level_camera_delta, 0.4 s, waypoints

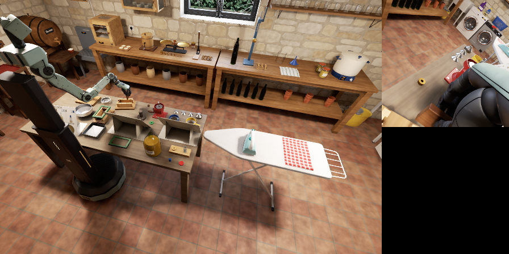R -685 1242 1694, 1 100 -4, 100 -1 -3, 7, tips 20 42 148, 31 68 150, 8 68 150, -14 52 67. Base. Camera 1447, 2 72 69, 100 -3 0

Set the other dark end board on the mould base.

R496552544502491499493t501514495i499494498m499493497r500500500 B500500500
